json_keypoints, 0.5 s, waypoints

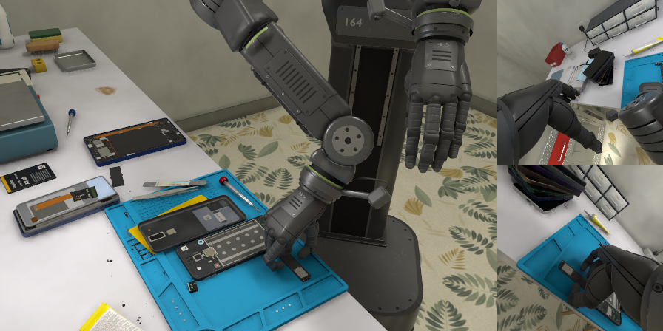R 588 -106 1, 0 -1 -100, 71 -71 0, 15, tips 14 20 91, 15 59 92, 6 37 62, -8 33 55, -18 33 50. L 567 28 220, 0 0 -100, -100 0 0, 81, tips 13 10 103, 18 -89 104, 3 -90 105, -11 -90 102, -24 -88 86. Camera 1085 -55 502, -81 -19 -55, -23 97 0
{"right": {"points": [588.3, -105.4, 120.8, 575.5, -93.8, 0.8, 600.2, -118.7, 0.9], "thumb": [14.2, 20.0, 90.6], "index": [14.6, 58.9, 91.9], "middle": [5.6, 36.6, 62.1], "ring": [-8.2, 33.4, 55.4], "little": [-17.5, 32.6, 50.1]}, "left": {"points": [567.0, 28.3, 339.9, 516.4, 28.3, 220.0, 617.0, 28.5, 219.8], "thumb": [12.7, 10.3, 103.3], "index": [17.7, -89.0, 104.3], "middle": [3.3, -89.5, 105.2], "ring": [-10.5, -90.1, 102.1], "little": [-23.6, -87.9, 85.7]}}

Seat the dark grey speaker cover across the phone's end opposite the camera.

{"right": {"points": [588.1, -105.6, 119.1, 578.1, -96.6, -1.0, 597.7, -116.2, -0.9], "thumb": [14.2, 25.0, 90.6], "index": [14.4, 53.8, 91.4], "middle": [5.7, 36.6, 62.2], "ring": [-8.2, 33.3, 55.3], "little": [-17.3, 32.6, 50.3]}, "left": {"points": [566.8, 28.3, 339.9, 516.4, 28.3, 220.0, 617.0, 28.5, 219.9]}}
